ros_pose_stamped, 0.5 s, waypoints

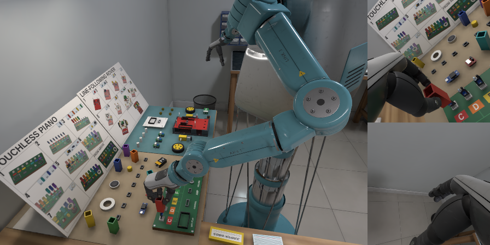R 542 -166 255, 0 0 -100, 100 0 0, 96, tips 15 -12 123, 21 106 124, 4 106 125. L 46 543 105, 4 1 -100, -74 -67 -4, 7, tips 15 -32 124, 16 -64 125, 6 -45 63. Base. Camera -376 774 668, 67 -52 -53, -62 -78 -2
right_pose: {position: {x: 0.5422, y: -0.1655, z: 0.2552}, orientation: {x: -0.707, y: -0.707, z: 0.000, w: 0.000}}
right_gripper: {position: 0.0960}
right_thumb: {thumb_x: 0.0150, thumb_y: -0.0120, thumb_z: 0.1231}
right_index: {index_x: 0.0212, index_y: 0.1056, index_z: 0.1243}
right_middle: {middle_x: 0.0040, middle_y: 0.1063, middle_z: 0.1253}
left_pose: {position: {x: 0.0456, y: 0.5434, z: 0.1046}, orientation: {x: -0.914, y: 0.405, z: -0.016, w: 0.014}}
left_gripper: {position: 0.0068}
left_thumb: {thumb_x: 0.0154, thumb_y: -0.0324, thumb_z: 0.1238}
left_index: {index_x: 0.0160, index_y: -0.0636, index_z: 0.1248}
left_middle: {middle_x: 0.0064, middle_y: -0.0448, middle_z: 0.0625}
base: {forward: 0.0000, left: 0.0000, turn_left: 0.000}

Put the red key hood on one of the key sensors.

right_pose: {position: {x: 0.5425, y: -0.1652, z: 0.2550}, orientation: {x: -0.707, y: -0.707, z: 0.000, w: 0.000}}
left_pose: {position: {x: 0.0460, y: 0.5435, z: 0.0643}, orientation: {x: -0.914, y: 0.405, z: -0.015, w: 0.013}}
left_gripper: {position: 0.0000}
left_thumb: {thumb_x: 0.0161, thumb_y: -0.0415, thumb_z: 0.1213}
left_index: {index_x: 0.0170, index_y: -0.0551, index_z: 0.1224}
base: {forward: 0.0000, left: -0.0001, turn_left: 0.000}
